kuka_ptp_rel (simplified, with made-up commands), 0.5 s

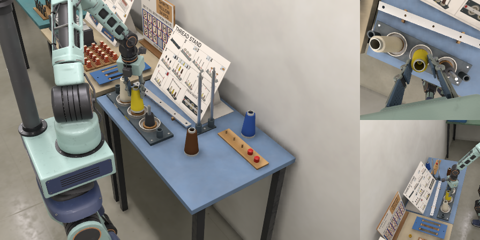R joints -72 45 -31 108 46 28 -33, 380 382 126, 13 12 -98, 68 -73 0, 44. Torso joints 438. Base. Camera -187 -1024 1151, 38 69 -62, 87 -49 0

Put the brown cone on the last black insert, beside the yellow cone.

PTP_REL {A1 0.54, A2 1.00, A3 0.73, A4 -0.41, A5 0.35, A6 -0.50, A7 -0.22}
GRIP(60.0)
